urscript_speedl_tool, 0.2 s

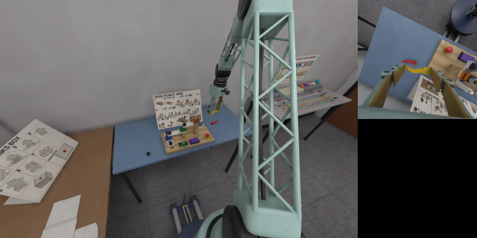R 294 654 847, 2 100 3, -81 4 -59, 89. Base. Camera 826, 0 66 75, 100 0 0

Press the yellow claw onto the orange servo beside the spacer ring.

speedl(in_tool([-0.034, 0.230, -0.135, -0.03, -0.02, 0.59]), a=5)
rq_move(140)
set_base([0.000, 0.000, 0.00])
